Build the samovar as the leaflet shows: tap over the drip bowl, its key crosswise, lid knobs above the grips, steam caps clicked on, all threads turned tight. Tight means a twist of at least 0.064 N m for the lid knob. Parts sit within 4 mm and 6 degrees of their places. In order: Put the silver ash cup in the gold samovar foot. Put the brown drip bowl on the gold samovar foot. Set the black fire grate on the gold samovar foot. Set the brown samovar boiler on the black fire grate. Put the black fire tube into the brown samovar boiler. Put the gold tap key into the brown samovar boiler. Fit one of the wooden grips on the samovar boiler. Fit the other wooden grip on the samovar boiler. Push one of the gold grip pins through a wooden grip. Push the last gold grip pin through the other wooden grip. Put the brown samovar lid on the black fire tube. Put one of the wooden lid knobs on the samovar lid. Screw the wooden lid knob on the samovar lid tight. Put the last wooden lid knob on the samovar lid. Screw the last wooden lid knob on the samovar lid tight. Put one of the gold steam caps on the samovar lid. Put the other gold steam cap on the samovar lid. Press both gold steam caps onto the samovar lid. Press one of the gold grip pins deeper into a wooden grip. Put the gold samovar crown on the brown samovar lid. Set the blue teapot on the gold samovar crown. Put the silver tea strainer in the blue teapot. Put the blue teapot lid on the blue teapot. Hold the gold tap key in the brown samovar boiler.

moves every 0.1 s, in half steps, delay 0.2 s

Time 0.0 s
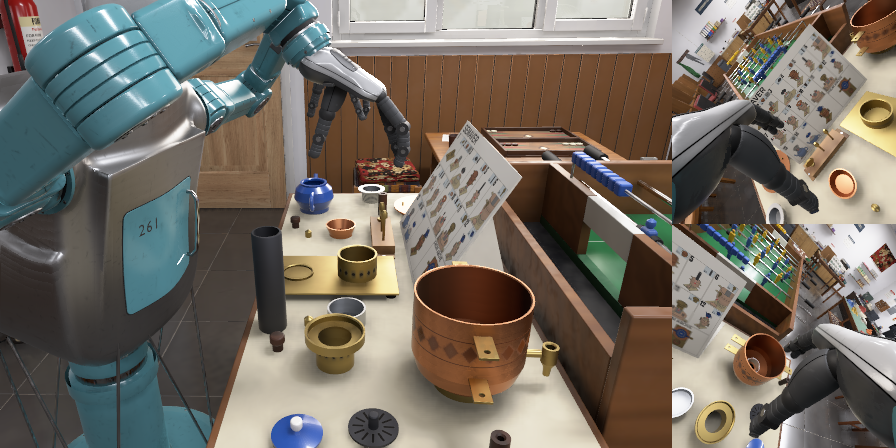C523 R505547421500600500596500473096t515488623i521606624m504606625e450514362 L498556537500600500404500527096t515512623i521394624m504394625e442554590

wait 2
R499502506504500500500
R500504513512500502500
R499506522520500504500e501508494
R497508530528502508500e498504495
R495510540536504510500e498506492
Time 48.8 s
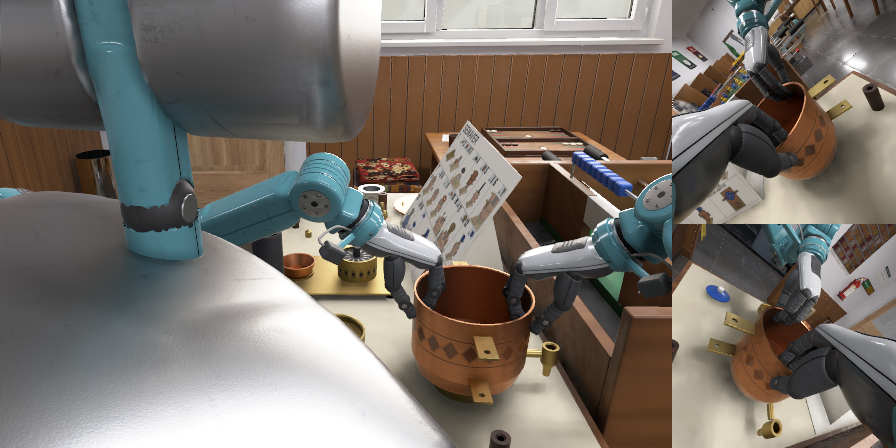C523 R561598395488599508419486556001t516540624i524556625m506556625e573563312 L526598404514599501401514491000t515461624i524448625m505448625e431582421

R500492500t502523489 L500492500
R500482500 L500482500
R500468500 L498470499t502482493
R498456499 L498458499t503480492i497510496m500511494
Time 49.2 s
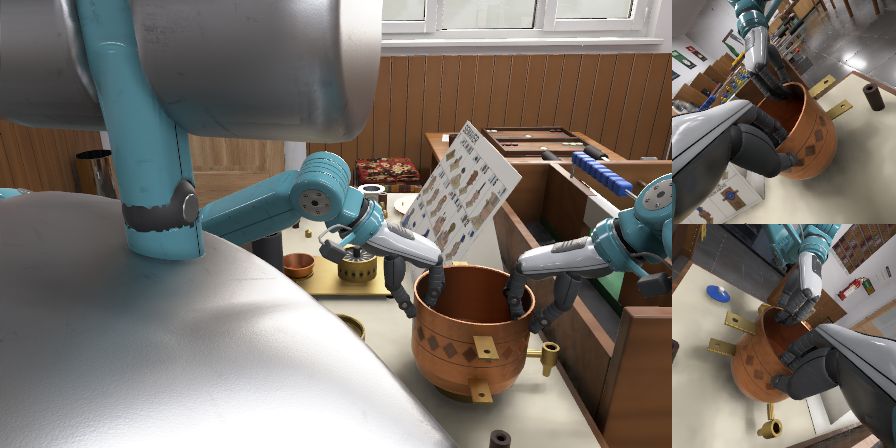C523 R561597395488599508419486556000t516541623i524555625m506555625e573562313 L526597404514599501401514491000t515461624i524448625m505448625e431581421

R498450499e504468502 L498452499t503477490i497512495m500513493
R500454500 L500456500t503476489m499513492
L500474500t502476489
R500490500 L500490500
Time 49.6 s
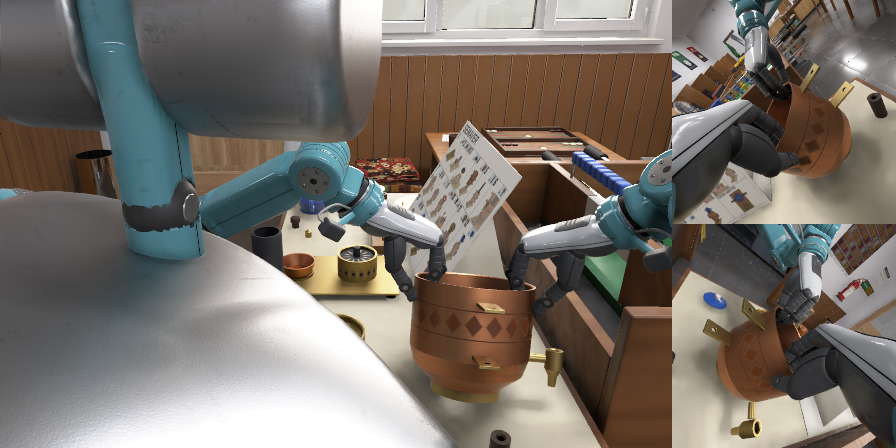C523 R561589395488599507419486556000t516541623i523555625m506555625e573557313 L525588404514599501401514491000t517461624i525448625m509448626e434578423

hold
hold
hold
R498490492502508501500 L501490503501508498500
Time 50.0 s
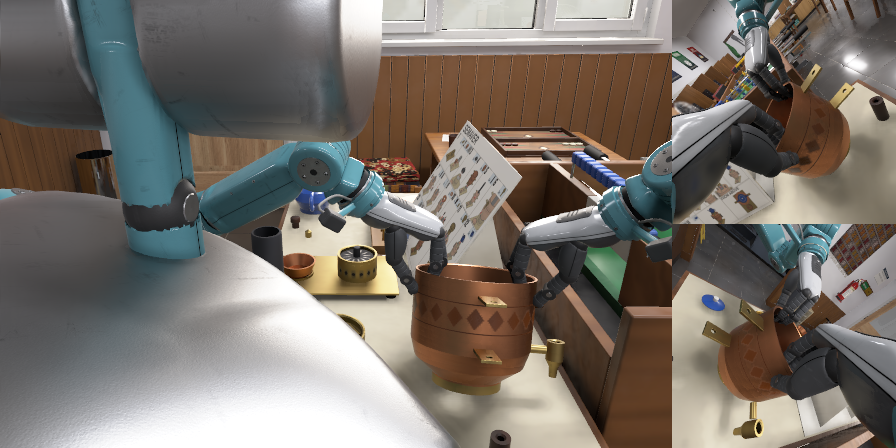C523 R561588395488599508419486556000t516541623i523555625m506555625e573557313 L526588404514599501401514491000t517461624i525448625m509448625e434577423

R497484485502516501500 L502484505500516500500
R497478480500520500500 L504478509500522500500
R494478481500522500500 L506478510500524500500
R493478483500526500500 L506478514500526500500
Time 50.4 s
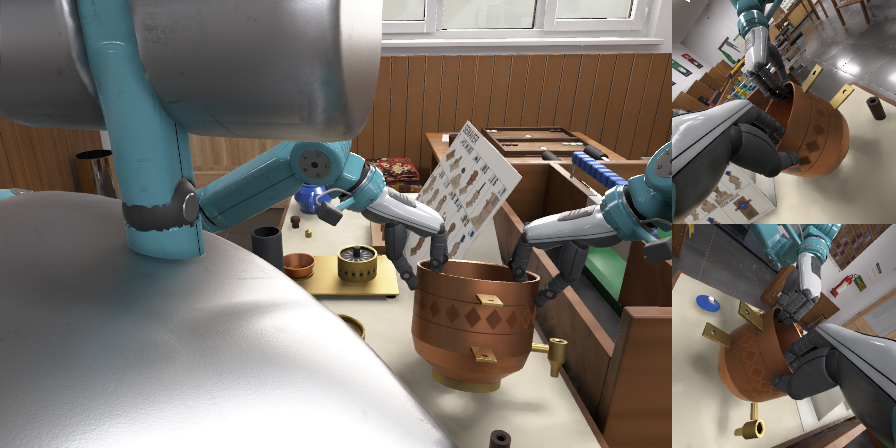C523 R561585392489599509426486565000t516541623i523555625m506555625e577557308 L526585406514599500401514503000t517461624i525448625m509448625e434576423

R492478480500530500500 L508478515501528498500
R490480481500532500500 L510482519500532500500
R488484484500534500500 L512486524500534500500
R486494488500536500500 L513494527500536500500
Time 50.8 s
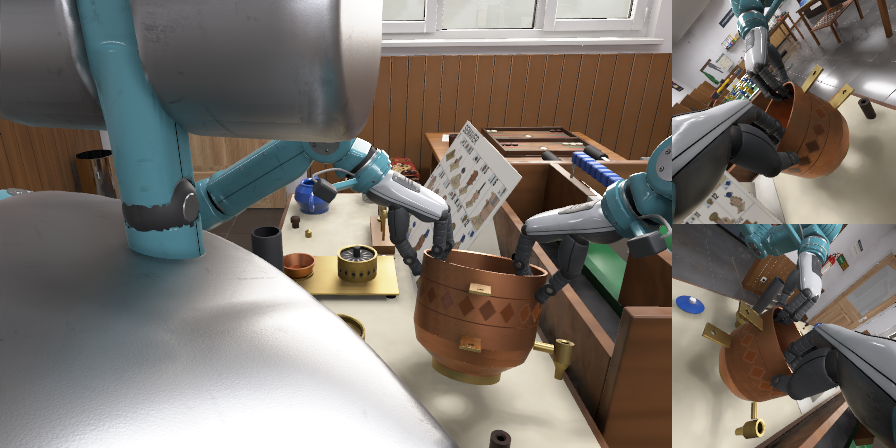C523 R559582389491599511439486578000t516541623i523555625m506555625e582557299 L528582409513599497403514521000t517461624i525448625m509448625e437574424

R485502490502536501500e515492467 L514502525500536500500
R482508491502536501500e512492473 L514508525501536498500
R478510491500536500500e508492481 L514512525501536498500
R474512493500536500500e503494490 L512512524500536500500
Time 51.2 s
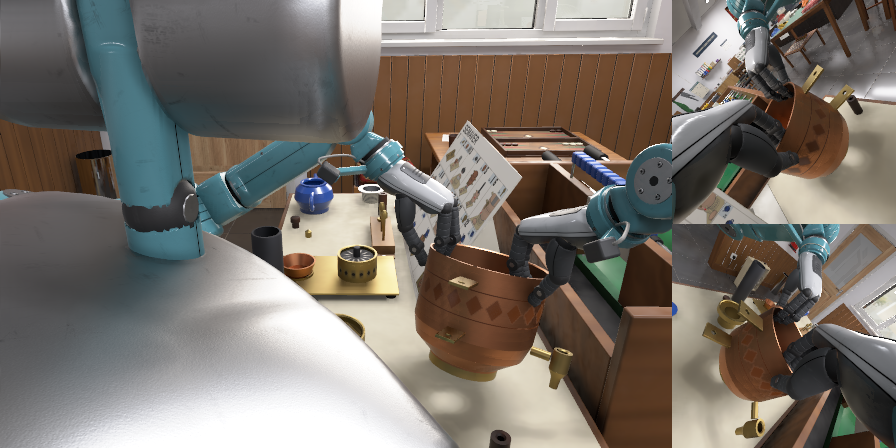C523 R556584387495599513465486593000t516541623i523555625m506555625e585556292 L532583415513599493414514549000t517461624i525448625m509448625e443573423

R473512495500536500500e501496498 L513514523502536501500
R473512499500536500500e498498508 L513512523503534499500
R474508502500534500500e494498515 L512510524501534498500
R474504507502532501500e491498520 L512504524500532500500t503476489i496511495m496514492
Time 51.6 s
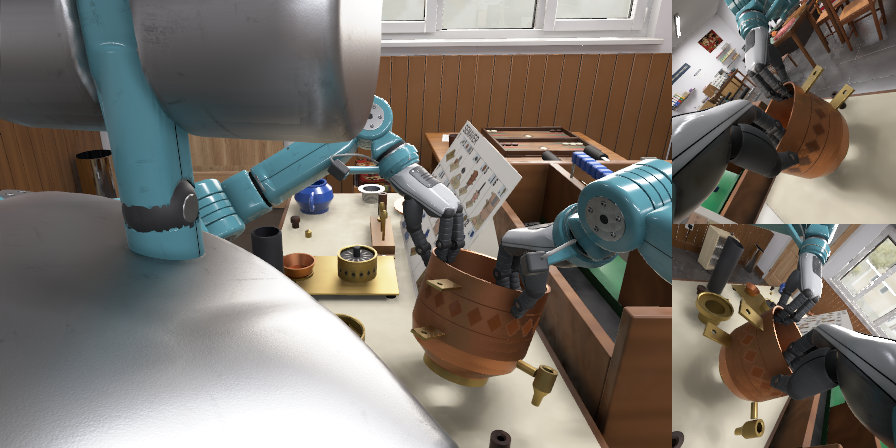C523 R551587387498599513487487598000t516541623i523555625m506555625e585556292 L534587419510599491427514567000t517461624i525448625m509448625e452570422

R476500507502528501500 L511502522502528501500
R478500507500526500500t501522490 L510500519502524501500
R480496508500522500500 L509498516500522500500
R486496504500512500500
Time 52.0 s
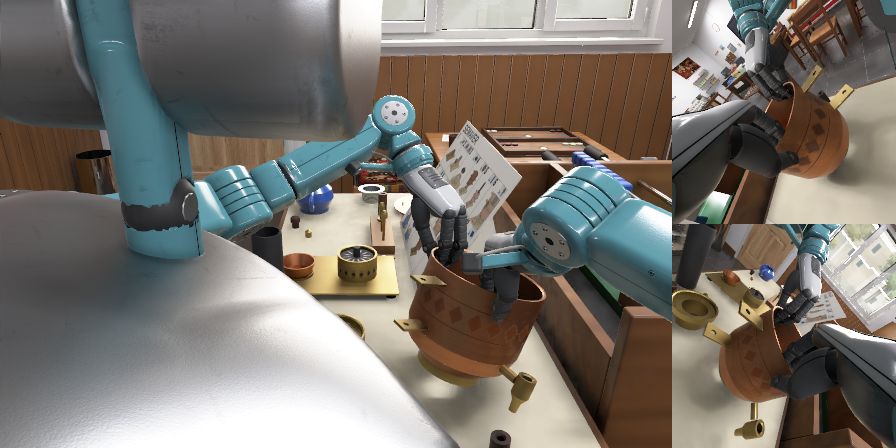C523 R546588388501599514509486599000t516541623i523555625m506555625e583556297 L537588424508599488443514581000t517461624i524448625m507448626e463564419

L501494503503504499500
hold
hold
R496504498 L496506500
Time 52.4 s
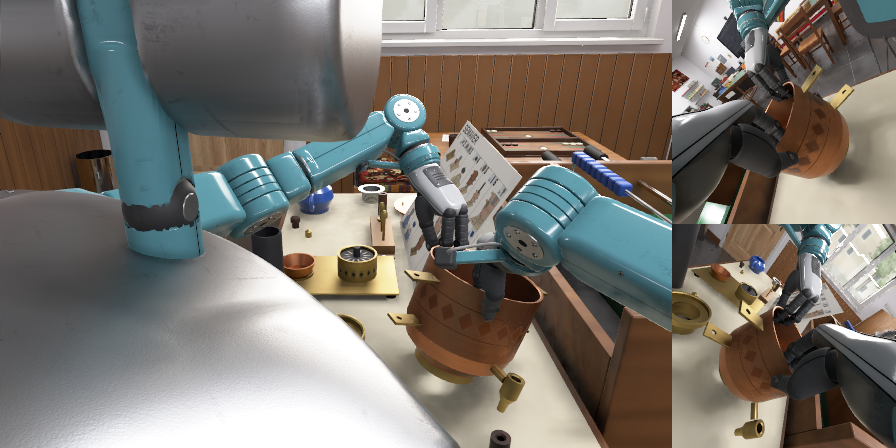C523 R545588389501599514514486598000t515541623i523555625m506555625e582556299 L537588425508599488448514584000t517461624i524448625m507448626e467561417

R494514499 L493516501
R494518499 L493518501
R496514498 L496514500
R493510496 L492508498
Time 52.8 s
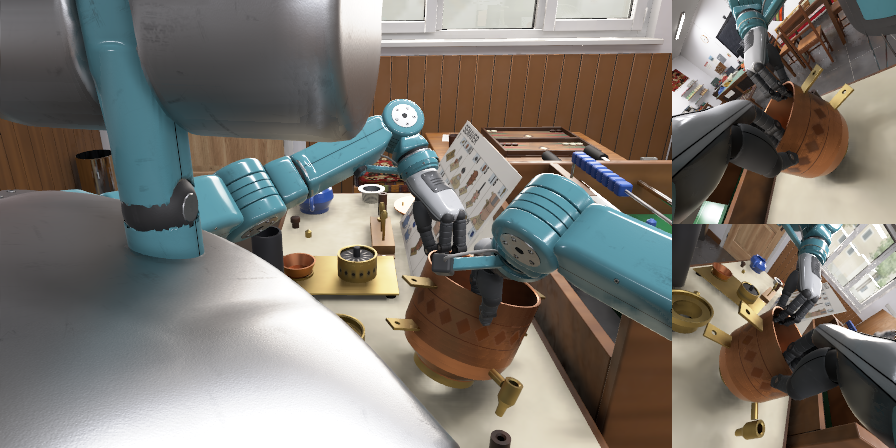C523 R544591389501599514514486598000t515541623i523555625m506555625e582557299 L536592426508599488448514584000t517461624i524448625m507448626e465563418

R487504495 L487504495
R479502493 L480502494
R477502492 L478504495
R477504492 L476504494
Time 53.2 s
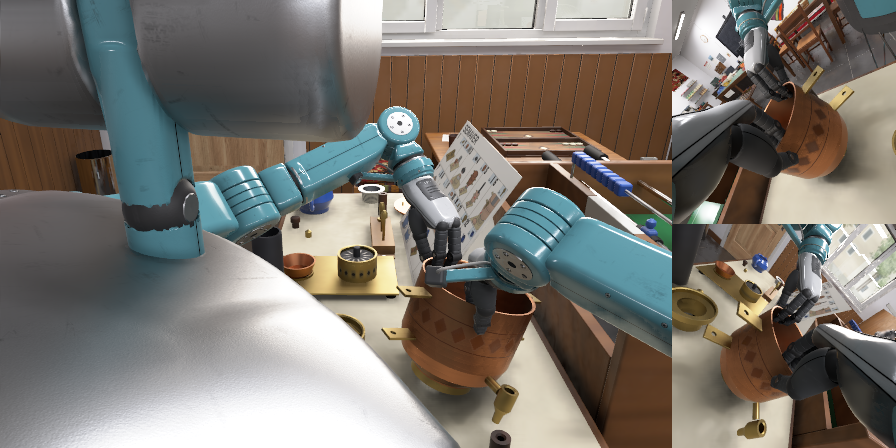C523 R541594389501599514514486598000t515541623i523555625m506555625e581559300 L534594425508599489448514584000t516461624i524448625m507448625e462566419

R476504494 L476506494
R474506493 L474508493
R474506493 L476508494
R480506494 L478508495
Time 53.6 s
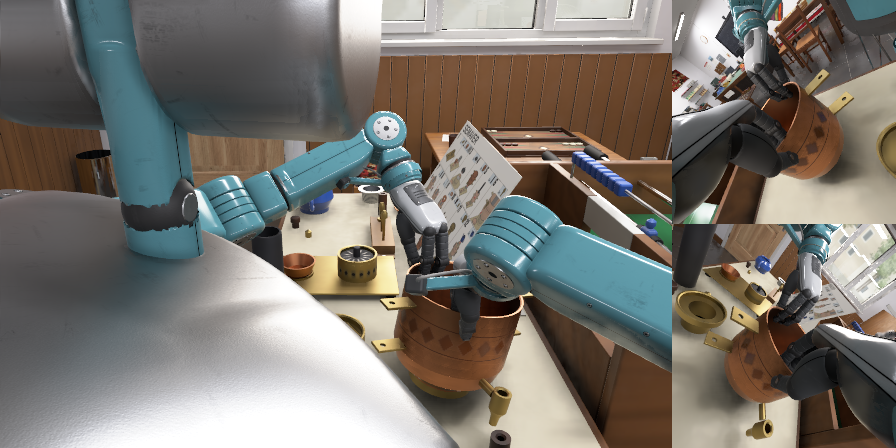C523 R536595388502599514514486598000t515541623i523555625m506554625e580560301 L529595424508599489448514584000t516461624i524448625m507448625e456570420

R483504493 L484506496
R488502496e498498504 L488504498
R492502498e502496501 L492502498
R496500498
